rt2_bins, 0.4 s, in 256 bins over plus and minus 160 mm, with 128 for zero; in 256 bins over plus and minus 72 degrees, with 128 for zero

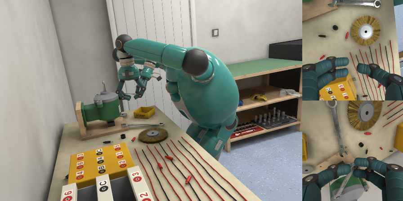R 381 104 979, 49 14 -86, 36 87 34, 4, tips 0 -12 128, 12 11 132, -12 8 131. L 456 280 1018, 0 0 -100, -92 38 0, 14, tips 0 16 130, 12 -15 131, -12 -15 131. Base. Camera 638 1173 1282, -27 -92 -29, -94 32 -12

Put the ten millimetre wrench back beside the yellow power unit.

0 122 132 128 128 128 128 255 128 128 128 128 128 128 128 128 128 128 128 128 128 128 128 227 128 128 128 128 128 128 128 128 128 128 128 128
